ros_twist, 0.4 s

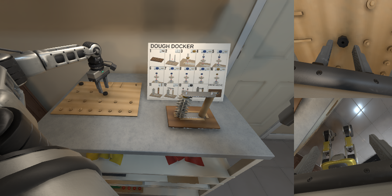R 319 -121 288, 0 0 -100, 0 -100 0, 110. L 390 544 54, 0 0 -100, -97 -26 0, 44. Base. Head 35 40. Camera 110 49 413, 63 44 -64, 57 -82 0

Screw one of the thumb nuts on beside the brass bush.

right_twist: {linear: {x: 0.000, y: 0.000, z: 0.000}, angular: {x: 0.00, y: 0.00, z: 0.00}}
right_gripper: {position: 0.110}
left_twist: {linear: {x: -0.003, y: 0.004, z: -0.061}, angular: {x: 0.00, y: 0.00, z: -0.02}}
left_gripper: {position: 0.037}
cmd_vel: {linear: {x: 0.000, y: 0.000}, angular: {z: 0.000}}
head: {pan: 0.00, tilt: 0.00}
